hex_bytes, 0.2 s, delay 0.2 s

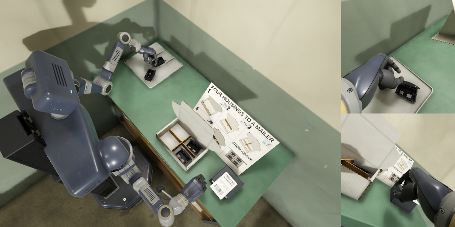R 159 994 158, 51 73 45, 55 -68 48, 5, tips 15 32 124, 16 62 126, 7 43 74, -10 40 66, -22 39 59. L -92 974 851, 23 92 -32, -94 12 -33, 4, tips 16 -34 124, 16 -61 125, 6 -44 74, -10 -40 66, -21 -39 60. Base. Camera 1906, 2 89 46, 100 -2 0

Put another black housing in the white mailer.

8048027FF800800800F2180080080080080080080080080080080080080080080069B7707A37DA89172CF65800800800800800800800800800800800800800800800800800800
